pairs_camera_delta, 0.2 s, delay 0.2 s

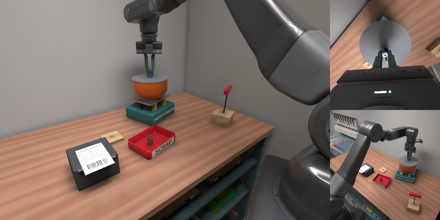R -69 -184 808, -1 91 42, 100 -2 6, 15. Base. Camera 402, 0 -91 -42

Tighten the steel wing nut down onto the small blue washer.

position x=+0 y=+0 z=+0 rotation rx=-0.2 ry=+36.0 rz=+16.5 grip=-15 | base forward=+0 left=+0 turn_left=+0.0
